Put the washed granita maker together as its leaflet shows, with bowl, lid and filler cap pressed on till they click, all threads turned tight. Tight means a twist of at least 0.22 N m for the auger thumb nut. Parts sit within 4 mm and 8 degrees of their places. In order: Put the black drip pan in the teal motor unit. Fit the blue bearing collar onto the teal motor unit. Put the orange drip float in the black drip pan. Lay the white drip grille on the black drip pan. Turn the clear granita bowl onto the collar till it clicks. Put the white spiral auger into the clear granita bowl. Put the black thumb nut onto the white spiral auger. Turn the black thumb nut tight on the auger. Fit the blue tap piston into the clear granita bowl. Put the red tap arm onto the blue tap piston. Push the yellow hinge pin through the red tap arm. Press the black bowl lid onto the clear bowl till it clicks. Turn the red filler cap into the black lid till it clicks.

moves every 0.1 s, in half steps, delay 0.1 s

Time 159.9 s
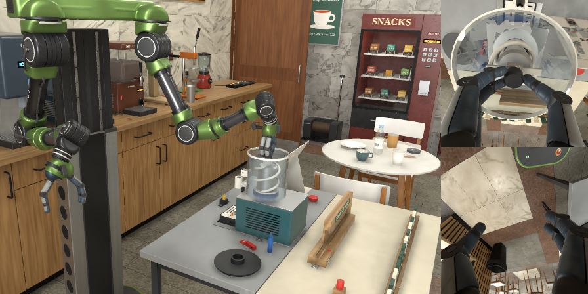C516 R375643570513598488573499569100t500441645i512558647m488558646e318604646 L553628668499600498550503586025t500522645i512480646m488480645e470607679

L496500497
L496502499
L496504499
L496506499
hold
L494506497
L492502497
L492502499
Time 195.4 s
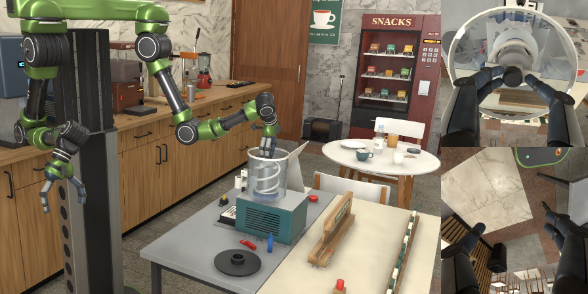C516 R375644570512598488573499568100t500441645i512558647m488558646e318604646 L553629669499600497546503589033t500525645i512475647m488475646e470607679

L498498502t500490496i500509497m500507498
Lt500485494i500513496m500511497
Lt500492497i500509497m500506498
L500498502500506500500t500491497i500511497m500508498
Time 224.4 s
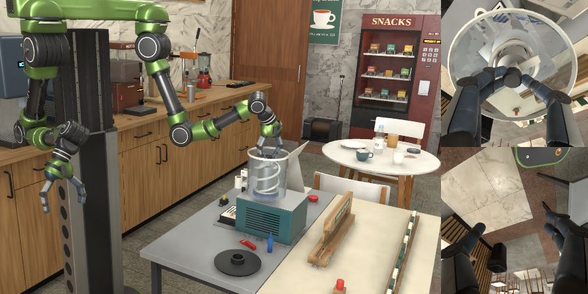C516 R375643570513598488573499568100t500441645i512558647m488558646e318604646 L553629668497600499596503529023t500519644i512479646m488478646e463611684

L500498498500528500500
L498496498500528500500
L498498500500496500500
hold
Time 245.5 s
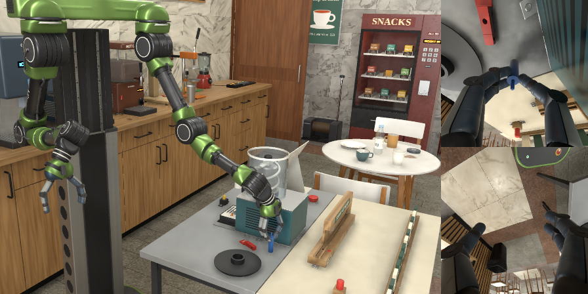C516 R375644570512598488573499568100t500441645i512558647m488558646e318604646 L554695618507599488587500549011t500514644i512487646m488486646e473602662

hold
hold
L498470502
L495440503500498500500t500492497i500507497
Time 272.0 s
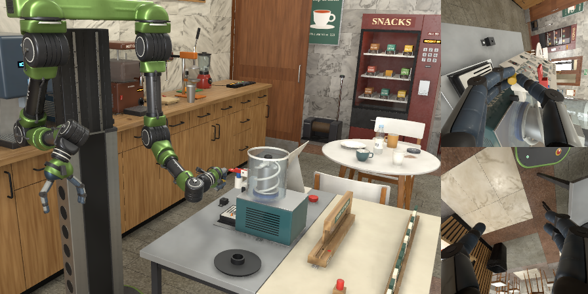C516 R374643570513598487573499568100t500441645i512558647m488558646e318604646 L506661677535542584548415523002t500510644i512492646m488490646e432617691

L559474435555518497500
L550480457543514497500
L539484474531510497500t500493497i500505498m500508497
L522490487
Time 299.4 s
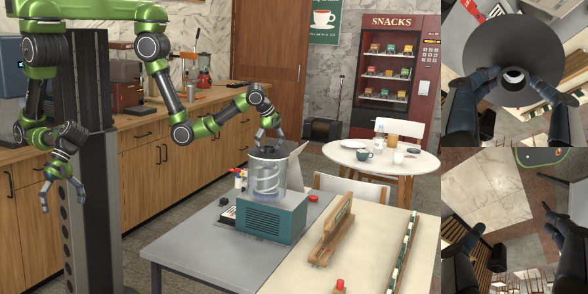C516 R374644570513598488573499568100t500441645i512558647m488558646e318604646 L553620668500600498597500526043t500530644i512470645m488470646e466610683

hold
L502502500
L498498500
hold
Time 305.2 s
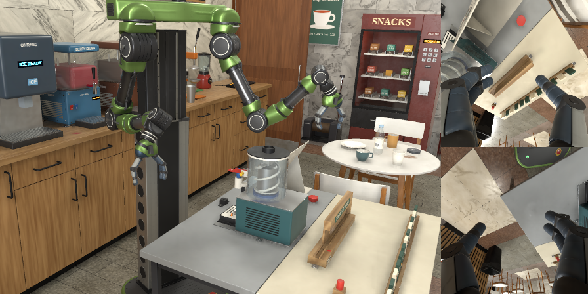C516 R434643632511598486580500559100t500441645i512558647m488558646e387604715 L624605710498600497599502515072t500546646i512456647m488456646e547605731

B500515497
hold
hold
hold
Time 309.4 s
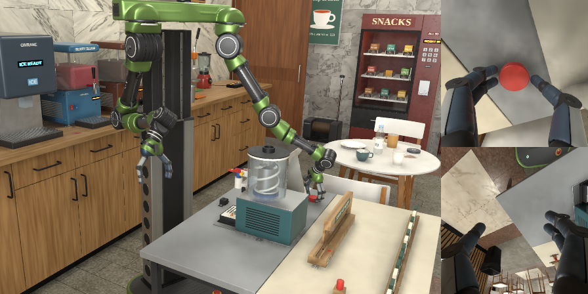C516 R439644637511598486581499559100t500441645i512558647m488558646e392604719 L623705743500600500450500587054t500536645i512465647m488465646e560602741

L498498502500500500500t500492499i500506499m500506499
Lt500498500i500503500m500503500
Lt500495499i500504499m500504499
Lt500483495i500514497m500513497
Lt500472489i500523493m500522493
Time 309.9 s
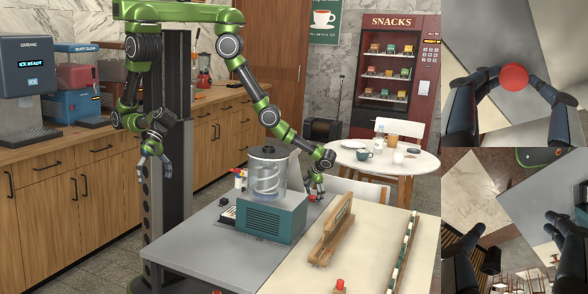C516 R439644637511598486581499559100t500441645i512558647m488558646e392604719 L622705743500600500450500587043t500530645i512470647m488470646e560602741

Lt500469487i500525492m500525492
Li500526492m500526492
Lt500472489
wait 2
L498470500
L496440497500504500500
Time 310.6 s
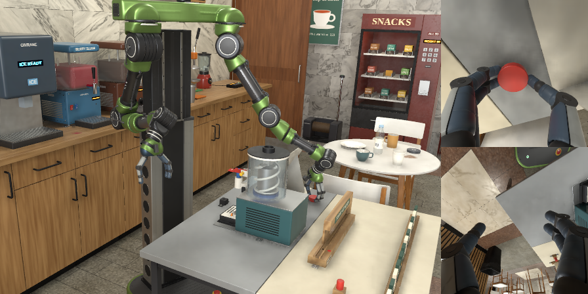C516 R439644637511598486581499559100t500441645i512558647m488558646e392604719 L622705743500600500450500587040t500528644i512471646m488471646e560602741

L495412491500516502500
L491400480501530504500
L488388462501550506500
L481382442501564506500
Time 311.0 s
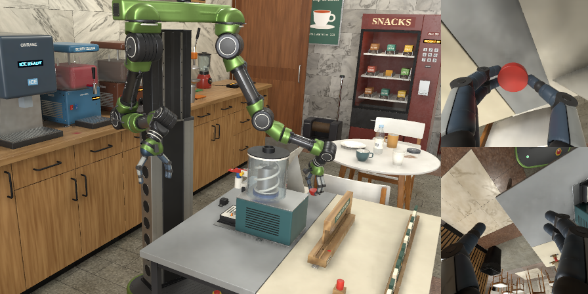C516 R439644637511598486581499559100t500441645i512558647m488558646e392604719 L622694742499600500457500590040t500528644i512471646m488471646e551607742

L473376429501574506500
L464376421501578506500
L453376417499580504500
L445376418499580504500
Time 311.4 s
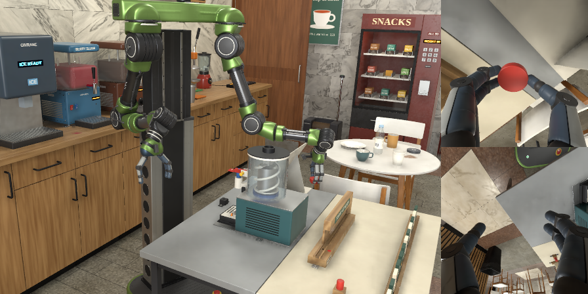C516 R439644637511598486581499559100t500441645i512558647m488558646e392604719 L619674731497600501494498600040t500528644i512471646m488471646e540611741

L436378421498582502500
L431378424498582502500
L427380427496580499500
L425382429496580499500
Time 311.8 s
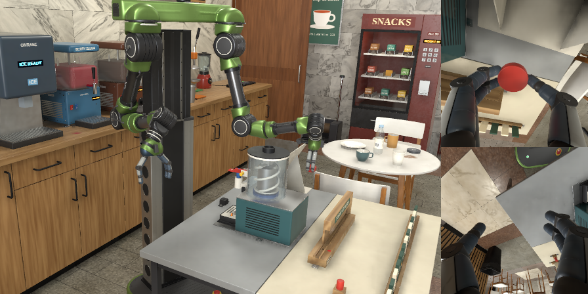C516 R439644637511598486581499559100t500441645i512558647m488558646e392604719 L611657719496600502533499594040t500528644i512471646m488471646e530614740

L423382429496580499500
L423384429496582499500
L423386429496580499500
L420390430496580497500
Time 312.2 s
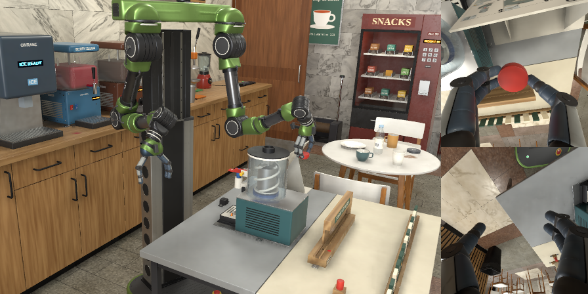C516 R439644637511598486581499559100t500441645i512558647m488558646e392604719 L597635706498600502576500566040t500528644i512471646m488471646e523615741

L419398428494580497500
L415406427494580497500
L409420422496580499500
L404434417498580500500
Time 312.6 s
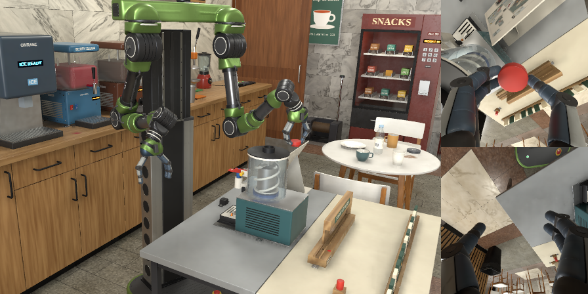C516 R439644637511598486581499559100t500441645i512558647m488558646e392604719 L585619695500600500595499531040t500528644i512471646m488471646e521616739

L397454410500578500500
L394472408500576500500
L399490414500568502500
L409502424502558502500
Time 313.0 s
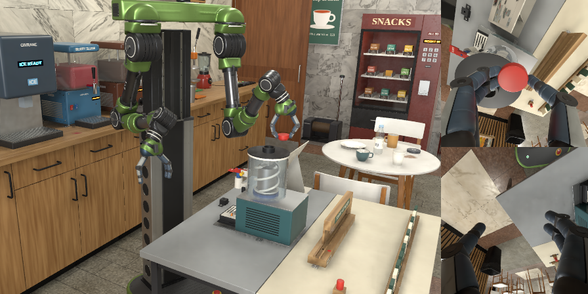C516 R439644637511598486581499559100t500441645i512558647m488558646e392604719 L567609680502600500598498481040t500528644i512471646m488471646e519615735

L429508442502544502500
L448508457500532502500
L469506477500520502500
hold
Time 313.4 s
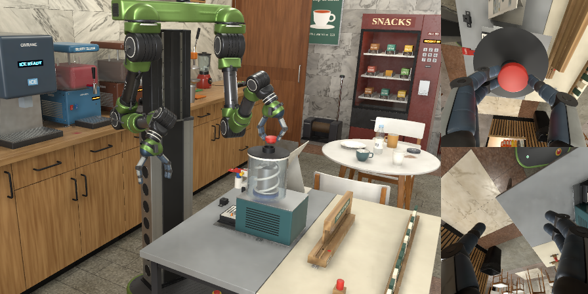C516 R439644637511598486581499559100t500441645i512558647m488558646e392604719 L554609669501600501589499453040t500528644i512471646m488471646e517615733

hold
L498500502498500502500
hold
hold
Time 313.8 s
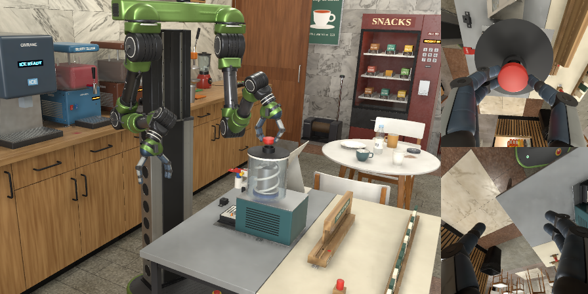C516 R439644637511598486581499559100t500441645i512558647m488558646e392604719 L552610667501600501586500450040t500528644i512471646m488471646e516615733

hold
hold
Lt500472490i500527491
hold
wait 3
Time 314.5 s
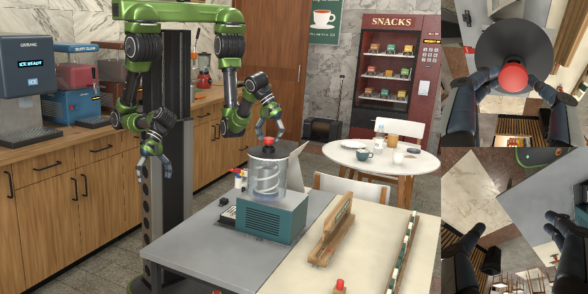C516 R439644637511598486581499559100t500441645i512558647m488558646e392604719 L552610667500600500587500450040t500528644i512471646m488471646e516615733

L502500502
hold
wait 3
L500504502502500500500
L499508504
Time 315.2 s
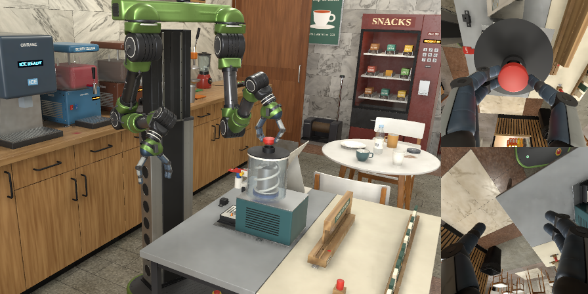C516 R439644637511598486581499559100t500441645i512558647m488558646e392604719 L553610667500600500587500450040t500528644i512471646m488471646e516615733

L501512504504500501500
L501512504
L502512502502500502500
L502512502
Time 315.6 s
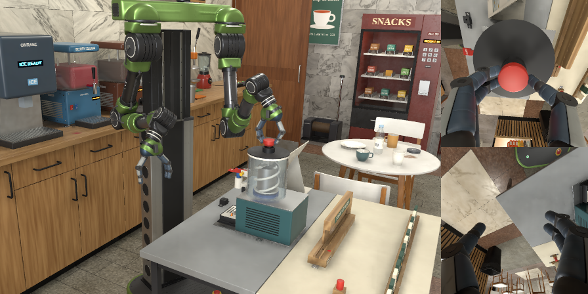C516 R439644637511598486581499559100t500441645i512558647m488558646e392604719 L553612667500600502587501450040t500528644i512471646m488471646e516615734

L502512502
L500512502
L500512502
L500512502
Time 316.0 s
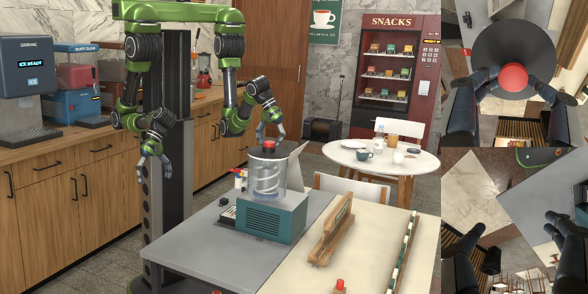C516 R439644637511598486581499559100t500441645i512558647m488558646e392604719 L553614667499600502587502450040t500528644i512471646m488471646e516615735

L500516502
L500514502
L500514502
L500516502
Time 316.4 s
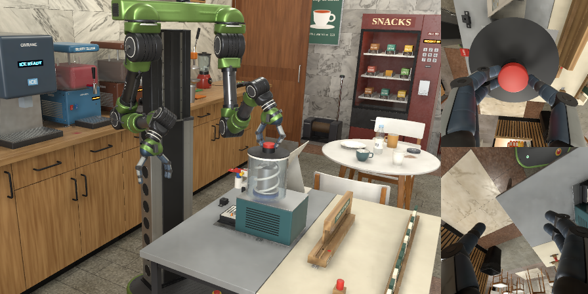C516 R439644637511598486581499559100t500441645i512558647m488558646e392604719 L553616668499600502587502450040t500528644i512471646m488471646e515616737

L500520502502500500500
L502522502
L502528502t500470488i500525492m500524493
L502532502
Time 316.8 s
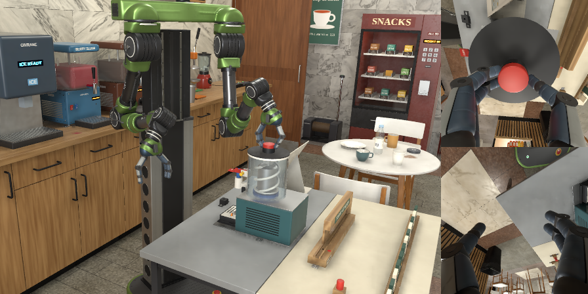C516 R438644637511598486581499559100t500441645i512558647m488558646e392604719 L553616668499600502587502450040t500528644i512471646m488471646e515616737

L502536502
L502500500500500500500
L502500500502500500500
hold
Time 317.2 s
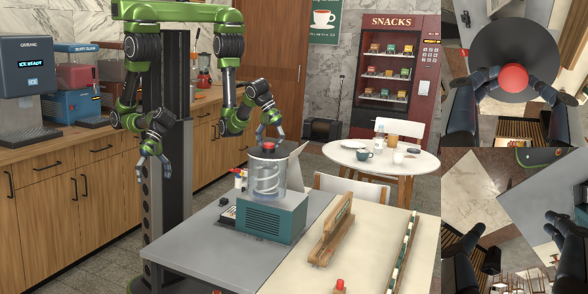C516 R438644637511598486581499559100t500441645i512558647m488558646e392604719 L553616668499600502587502450040t500528644i512471646m488471646e515616737

hold
hold
hold
L500500502
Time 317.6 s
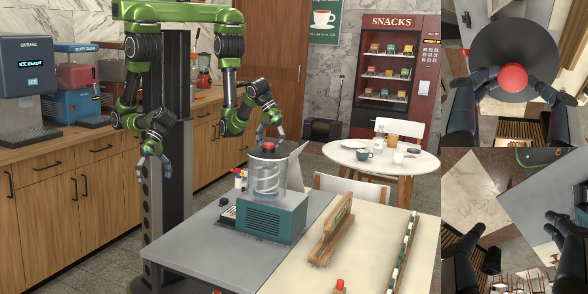C516 R439644637511598486581499559100t500441645i512558647m488558646e392604719 L553616668499600502587502450040t500527643i512470646m488470646e515616737

L500498502t500478493i500520495m500520495
Lt500492498i500507499m500507499
Lt500501500i500499500m500499500
Lt500502500i500498500m500498500
R500500502 Lt500503500i500497500m500497500
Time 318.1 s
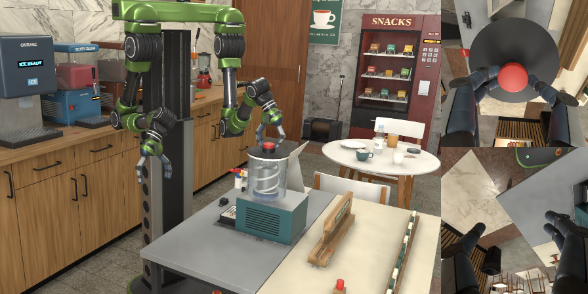C516 R439644637511598486581499559100t500441645i512558647m488558646e392604719 L553616668499600502587502450043t500529644i512469646m488469646e515616737

hold
Lt500502500i500498500m500498500
hold
Lt500503501
Lt500503501i500499500
L498496502t500503501
L500478502t500502501
L502460502
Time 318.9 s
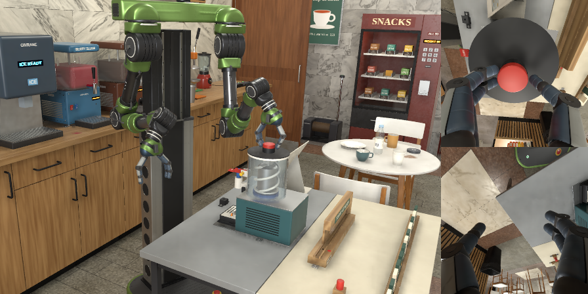C516 R439644637511598486581499559100t500441645i512558647m488558646e392604719 L553616668499600502587502450051t500534645i512466646m488466646e515616737

L514454512498492500500
L528460525496484499500t500501500
L553470545496474497500
L576478565495468495500
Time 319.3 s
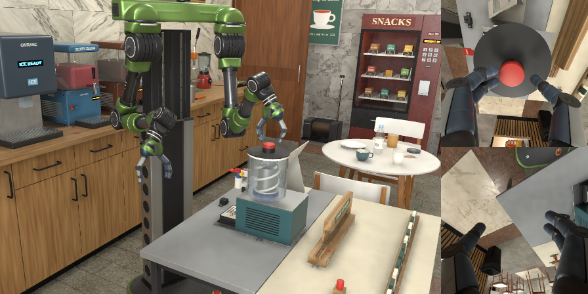C516 R439644637511598486581499559100t500441645i512558647m488558646e392604719 L555610669499600501588501453053t500536645i512466646m488466646e517615733

L596490581493462493500
L607500590493458493500
L611506591493458491500
L607510589493460491500
